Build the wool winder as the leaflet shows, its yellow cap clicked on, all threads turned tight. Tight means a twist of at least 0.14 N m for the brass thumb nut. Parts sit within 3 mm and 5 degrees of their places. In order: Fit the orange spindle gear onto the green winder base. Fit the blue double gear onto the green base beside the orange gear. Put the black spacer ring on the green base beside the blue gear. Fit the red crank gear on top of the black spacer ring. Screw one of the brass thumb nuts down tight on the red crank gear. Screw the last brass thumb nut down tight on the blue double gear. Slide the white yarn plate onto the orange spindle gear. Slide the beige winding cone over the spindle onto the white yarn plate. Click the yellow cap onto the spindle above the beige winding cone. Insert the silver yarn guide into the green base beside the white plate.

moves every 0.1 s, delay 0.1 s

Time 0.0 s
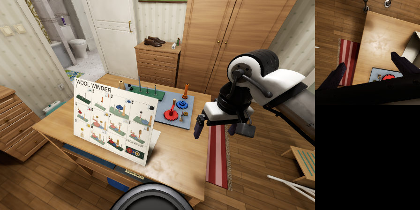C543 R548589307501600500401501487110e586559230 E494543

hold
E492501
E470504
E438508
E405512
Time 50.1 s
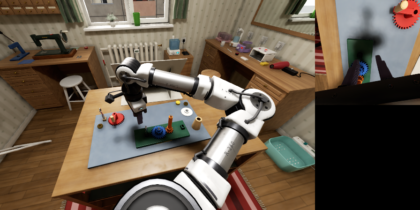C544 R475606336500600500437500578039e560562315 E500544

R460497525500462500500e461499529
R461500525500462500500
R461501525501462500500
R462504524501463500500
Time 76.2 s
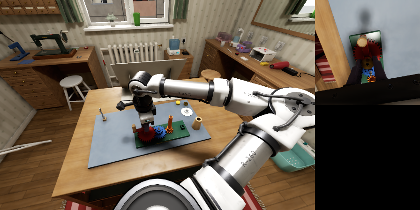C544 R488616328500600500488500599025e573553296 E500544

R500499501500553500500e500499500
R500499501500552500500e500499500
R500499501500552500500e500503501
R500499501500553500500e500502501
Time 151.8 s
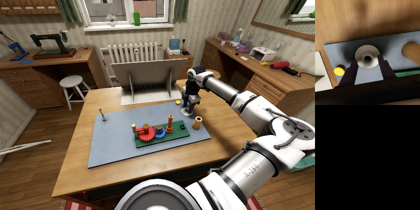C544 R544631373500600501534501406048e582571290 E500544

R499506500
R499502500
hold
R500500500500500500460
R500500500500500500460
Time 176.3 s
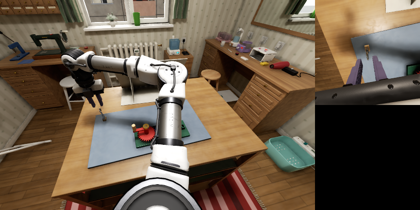C544 R426609355501600501597499526026e513556334 E500544

R500525500
R500518499
R500509499
R500503500
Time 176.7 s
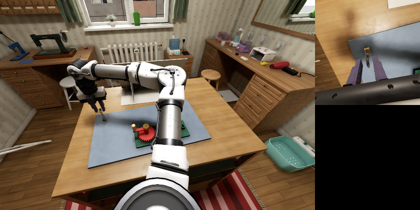C544 R426617355501600500597499524026e514559334 E500544

hold
R500500500500500500474
hold
hold
hold
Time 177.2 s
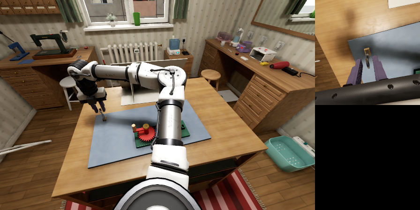C544 R426617355501600500597499524013e514559334 E500544

hold
hold
hold
hold
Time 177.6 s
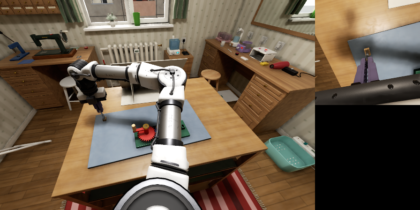C544 R426617355501600500597499524004e514559334 E500544

R500489500
R503479500
R517477499e516492495
R532481498
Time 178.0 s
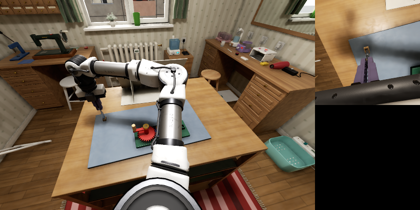C544 R429611355501600501597499524004e517557333 E500544

R548484497
R559486496
R565488496
R566491495499499500500
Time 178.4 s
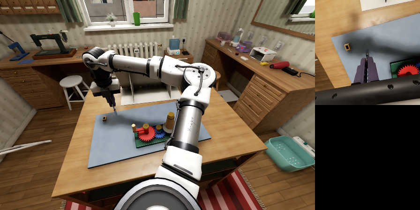C544 R452605354500600501597499524004e538554326 E500544

R565493494e555505470
R565494494
R566495494500500500500
R566497493
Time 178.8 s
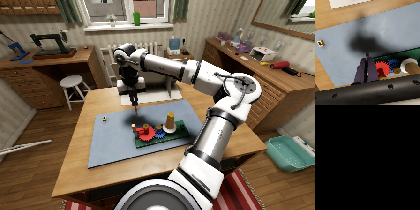C544 R481602352500600501597500524004e561556311 E500544

R565498492500499500500
R565499491
R565501490
R564504489e528499449
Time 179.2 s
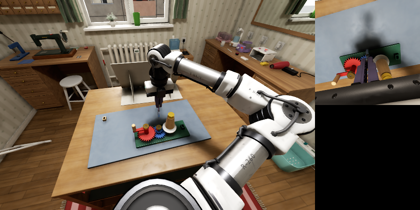C544 R509602349500600501597500525004e578560292 E500544

R560508486e524500449
R554511483500499500500e520509454
R537514483
R519514486
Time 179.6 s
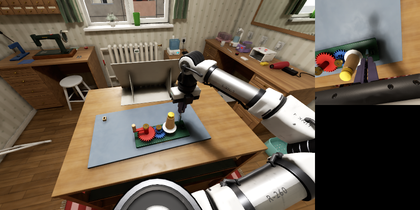C544 R531606343500600501597500526004e587563272 E500544

R506509492
hold
hold
hold
R500500501
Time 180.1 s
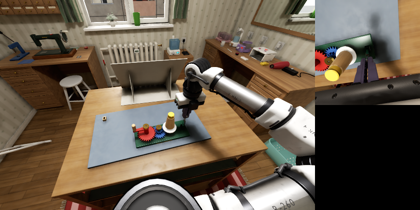C544 R533609341500600501597500526004e589564270 E500544

R500502502
R499503502
R499504501
R500505500
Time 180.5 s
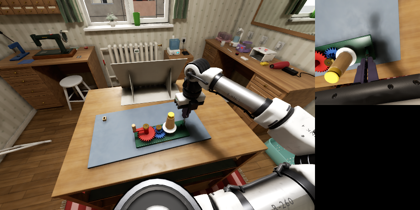C544 R533610341500600501597500526004e589565270 E500544

R500505500
R500505500
R500505500
R500504500
